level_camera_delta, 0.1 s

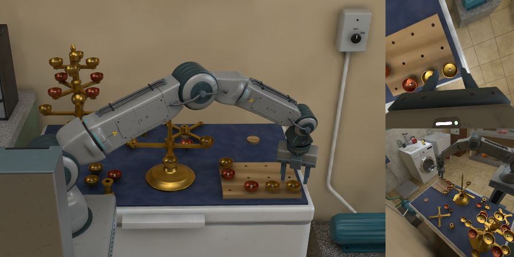R 314 948 1401, 4 98 20, 97 1 -25, 55. Base. Camera 1019, 1 49 87, 100 -1 0

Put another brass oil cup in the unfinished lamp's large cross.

R502521504500500500500 B500500500
